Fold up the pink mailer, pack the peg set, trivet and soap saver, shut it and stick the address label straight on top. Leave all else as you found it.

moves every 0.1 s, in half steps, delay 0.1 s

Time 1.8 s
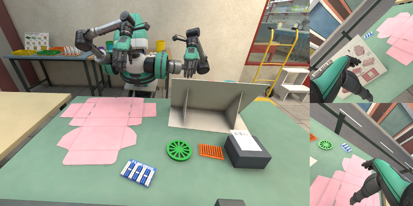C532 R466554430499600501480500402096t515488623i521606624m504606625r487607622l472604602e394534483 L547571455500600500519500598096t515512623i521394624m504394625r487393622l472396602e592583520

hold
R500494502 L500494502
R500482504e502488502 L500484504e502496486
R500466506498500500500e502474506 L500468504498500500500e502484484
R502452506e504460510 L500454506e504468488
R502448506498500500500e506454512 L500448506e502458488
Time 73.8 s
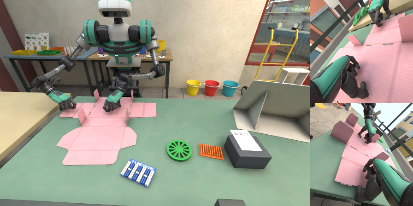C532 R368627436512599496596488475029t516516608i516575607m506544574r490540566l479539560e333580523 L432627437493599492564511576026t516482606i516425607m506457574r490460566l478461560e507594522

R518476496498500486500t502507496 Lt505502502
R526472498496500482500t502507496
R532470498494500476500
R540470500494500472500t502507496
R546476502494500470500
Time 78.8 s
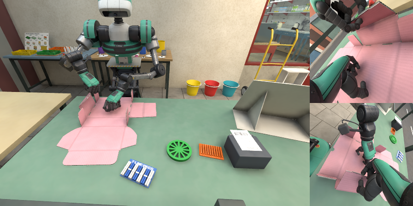C532 R409600442470595507592531477000t516533607i520549608m507545563r490543556l478542551e348573503 L432627437493599491564511576025t516481606i516425607m506457574r490460566l478461560e507594522

Rt503512492i504482484m500500499
Lt505504504
Rt502510495i503486488
R494506490t501503498i501495496m500500501
R482500490t500499500i500500501
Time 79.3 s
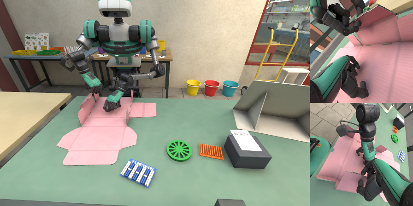C532 R409600442469595508592532477000t516533608i520549608m507545562r490543556l478542551e350573501 L432627437493599491564511576025t516481606i516425607m506457574r490460566l478461560e507594522

R458480494500500494500i500501500
R442458504498496492500t500497500i500501500 Lt505504504
R452454526494490484500t500497499i500502500 Lt505504504
R472464546492482476500t500494499i499507500m500499501r500499501l500499501
R488474554492480472500t500490499i498516499m500499505r500497503l500500503
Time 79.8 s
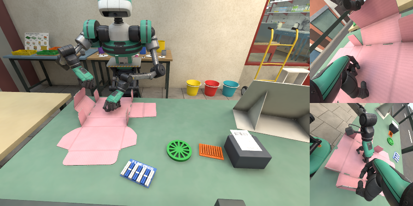C532 R400593445477597503595523480004t516529607i520552609m507545563r490543556l478542551e342572505 L433627437493599492564511576026t517482606i516425607m506457574r490460566l478461560e507594522

R494480556492478470500t499488500i497519499m500498507r500498506l500499503
R498482556492478470500t499488504i498517499m500499507l501498506 Lt504504504
R498484552492480472500t500494502m500500505r500500503
R500490532496488482500t500499499m500501503r500500502l500500503
Rt501503497r500500502l500500502
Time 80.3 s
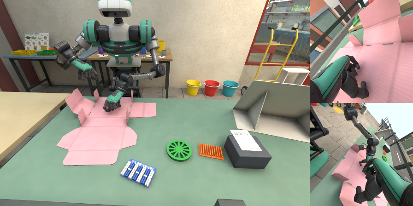C532 R399587459502600492600498496030t515514609i517575608m507543573r490540562l479539558e331576520 L432627437493599492564511576026t516482606i516425607m506457574r490460566l478461560e507594522

Rt501504498m500500501r500500502
R500504494r500500502
Rr500500502
hold
R498504494
hold
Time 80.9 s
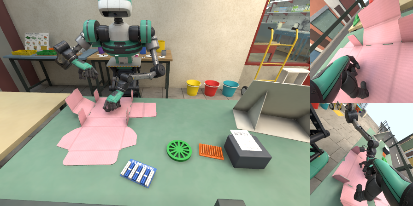C532 R399587460503600493600497497026t517518607i517575608m507543574r490540566l478539559e330576521 L432627437493599492564511576026t516482606i516425607m506457574r490460566l478461560e507594522

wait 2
Rt500500501i499501502 Lt504503504
Rt500496508i498507510
Rt502486515i498518516
Rt499476515i500523513
Rt499475507i501517505
Rt500485501i501509500
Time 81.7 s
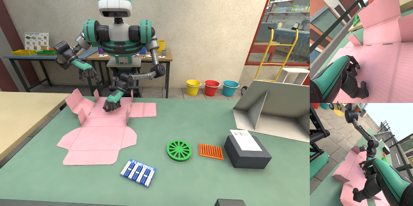C532 R399587459503600493600497497050t518504622i514595624m507543574r490540566l478539559e330576521 L432627437493599492564511576026t516482606i516425607m506457574r490460566l478461560e507594522

Rt499494499i500505499
Rt498498499
hold
R502510502500498500500t499509501i500495501 L502522504t504510507i499494504
R504520512t500515502i500489502 L502504504t503518512i499489512
